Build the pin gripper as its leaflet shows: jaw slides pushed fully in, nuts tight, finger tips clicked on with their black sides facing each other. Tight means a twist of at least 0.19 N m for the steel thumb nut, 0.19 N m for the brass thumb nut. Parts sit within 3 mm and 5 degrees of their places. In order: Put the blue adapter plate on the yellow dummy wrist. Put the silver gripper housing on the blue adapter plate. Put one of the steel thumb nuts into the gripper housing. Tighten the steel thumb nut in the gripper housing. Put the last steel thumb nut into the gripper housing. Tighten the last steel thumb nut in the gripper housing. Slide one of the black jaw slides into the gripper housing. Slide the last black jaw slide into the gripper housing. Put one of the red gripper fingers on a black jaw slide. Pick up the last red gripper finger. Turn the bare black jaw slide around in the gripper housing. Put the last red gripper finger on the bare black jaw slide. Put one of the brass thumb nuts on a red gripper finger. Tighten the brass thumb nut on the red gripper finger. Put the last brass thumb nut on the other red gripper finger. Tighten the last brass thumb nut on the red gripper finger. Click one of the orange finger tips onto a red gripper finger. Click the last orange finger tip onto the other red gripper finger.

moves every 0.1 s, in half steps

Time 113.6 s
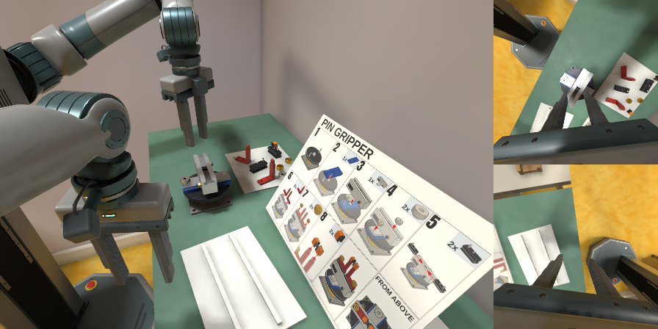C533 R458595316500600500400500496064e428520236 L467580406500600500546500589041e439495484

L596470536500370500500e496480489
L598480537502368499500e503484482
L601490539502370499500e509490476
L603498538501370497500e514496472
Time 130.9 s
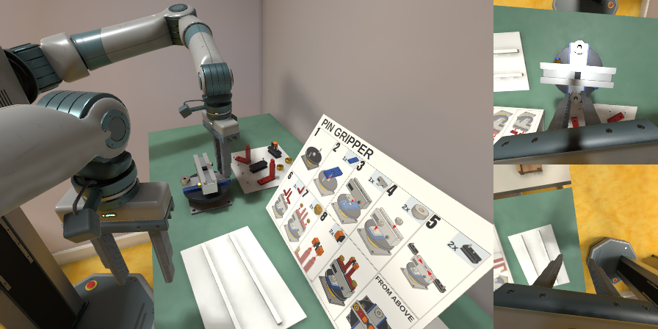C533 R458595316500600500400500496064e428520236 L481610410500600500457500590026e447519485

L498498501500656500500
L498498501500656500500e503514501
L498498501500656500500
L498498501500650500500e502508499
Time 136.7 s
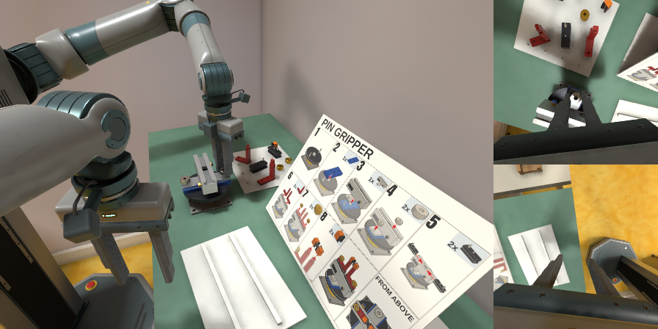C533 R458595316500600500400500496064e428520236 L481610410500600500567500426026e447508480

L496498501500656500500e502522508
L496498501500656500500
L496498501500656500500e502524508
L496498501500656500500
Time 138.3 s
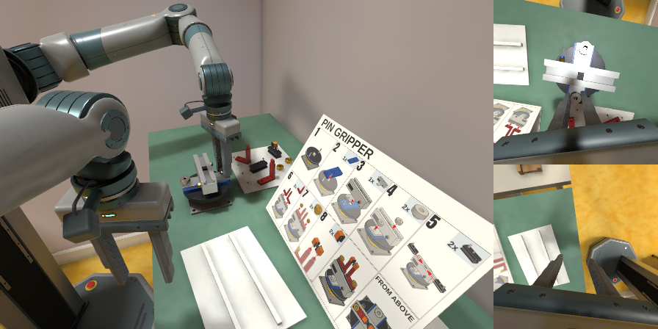C533 R458595316500600500400500496064e428519236 L481610410500600500448500585026e447519485

L499498503500656500500
L499498503500656500500
L499498503500656500500e503510497
L498498501500650500500
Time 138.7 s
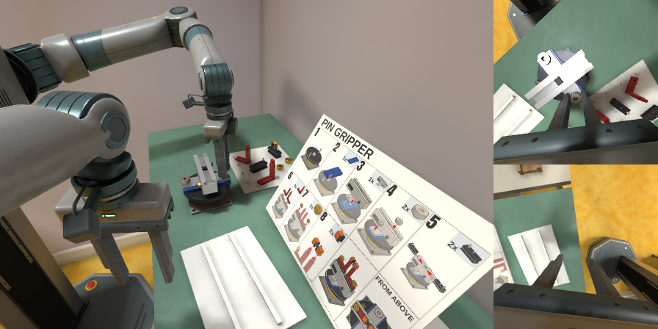C533 R458595316500600500400500496064e428520236 L481610410500600500528500596026e447521485

L498498501500610500500
L498498501500566500500
hold
hold
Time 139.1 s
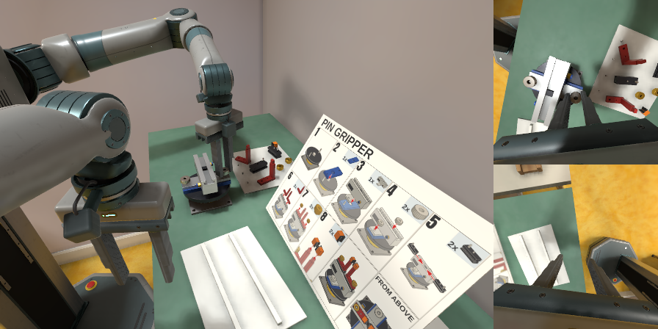C533 R458595316500600500400500496064e428520236 L481610410500600500569500572026e447522485

hold
hold
L498498501500500500510
L498498501500500500508
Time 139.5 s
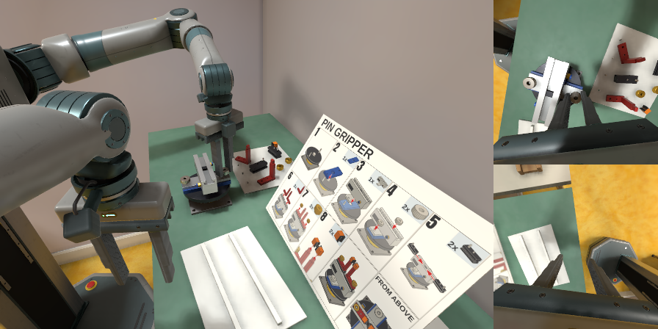C533 R458595316500600500400500496064e428520236 L481610410500600500570500571031e447522485

hold
hold
L498498501499492498500
L498498501499454498500
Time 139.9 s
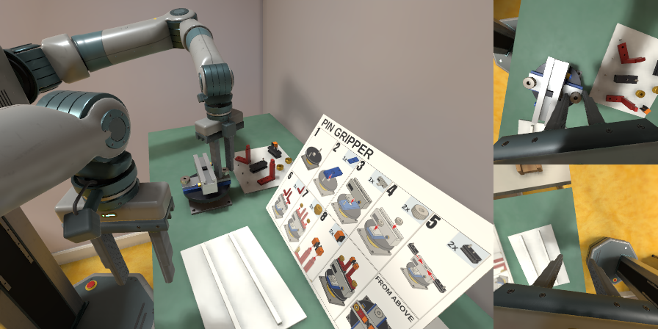C533 R458595316500600500400500496064e428520236 L481610410500600500570500572034e447522485

L498498501500408500500e503496495
L498498501500372500500
L498498501500354500500e502488493
L498500501500348500500
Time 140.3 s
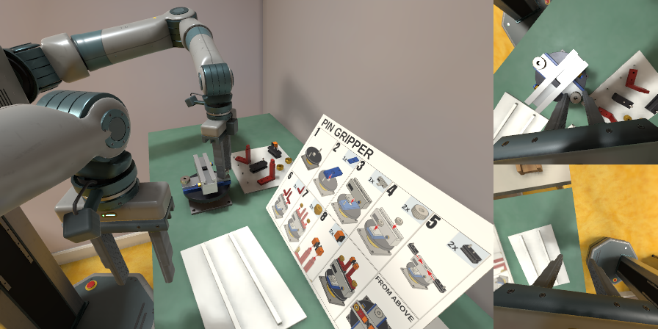C533 R458595316500600500400500496064e428519236 L481610410500600500521500598034e447521485

L498498501500346500500
L498498501500344500500e502490493
L498498501500344500500
L498498501500344500500e503484489
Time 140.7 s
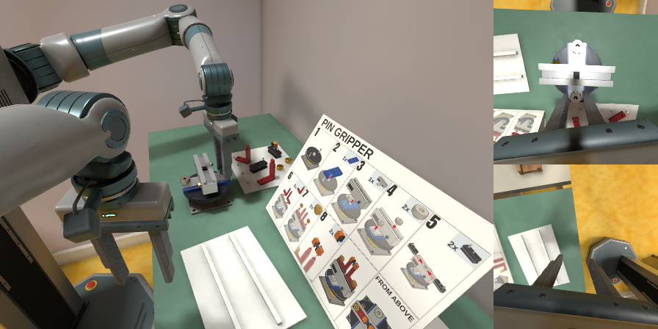C533 R458595316500600500400500496064e428519236 L481610410500600500442500582034e447519485

L496498501500344500500
L498498501500344500500
L498498501500344500500e503486489
L498500501500344500500
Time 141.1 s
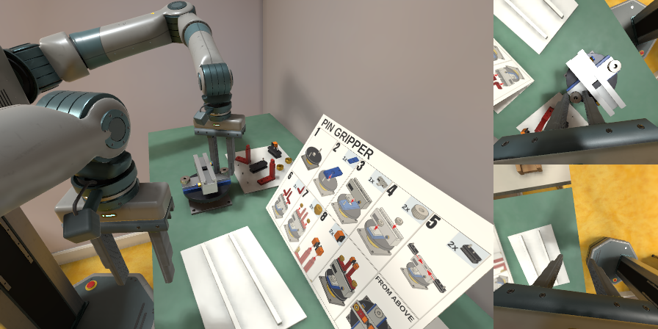C533 R458595316500600500400500496064e428520236 L481610410500600500401500512034e447517484

L498498501500344500500
L498498501500344500500e503486489
L498498501500344500500
L498498501500344500500
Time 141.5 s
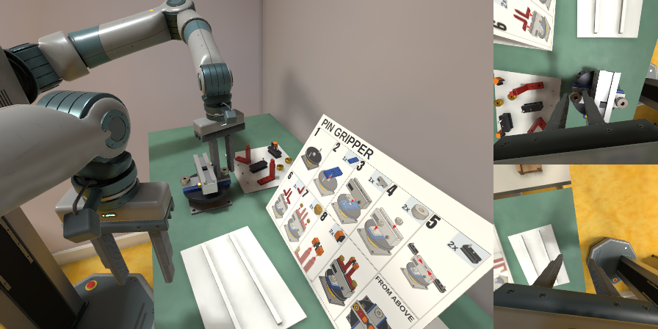C533 R458595316500600500400500496064e428520236 L481610410500600500424500435034e447514483

L498498501500344500500e501486491
L498498501500344500500
L498498501500344500500e501480489
L498498501500344500500
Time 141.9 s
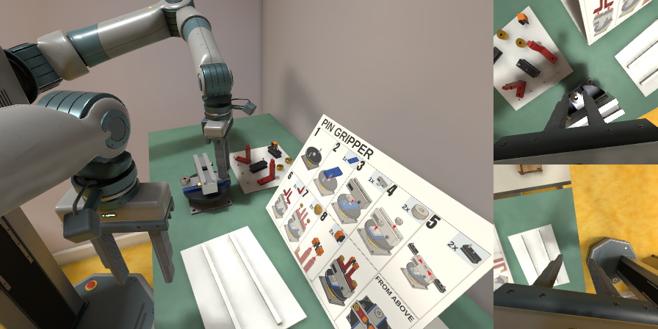C533 R458595316500600500400500496064e428520236 L481610410500600500498500400034e447512482

L498498501500344500500e502482487
L496498501500344500500
L498498501499344498500e500478487
L498498501499344498500
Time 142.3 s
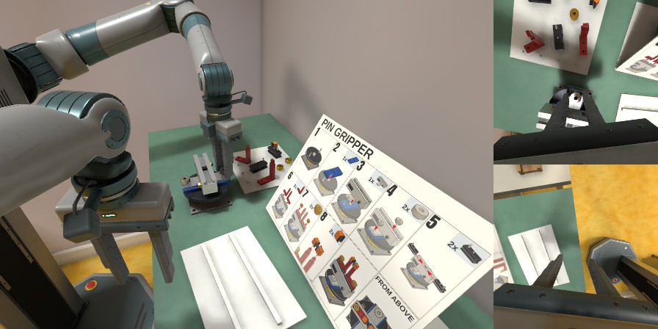C533 R458595316500600500400500496064e428520236 L481610410500600501572500431034e447509480

L496498501500352500500e500480487
L498498501498390501500
L498498501500434500500
hold
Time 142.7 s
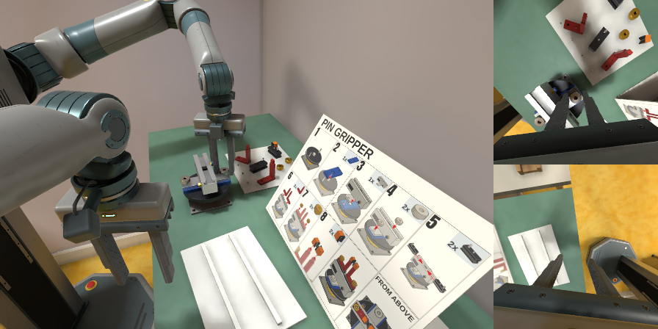C533 R458595316500600500400500496064e428520236 L481610410500600500599500489034e447506479

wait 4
L498498501500500500466
hold
hold
hold
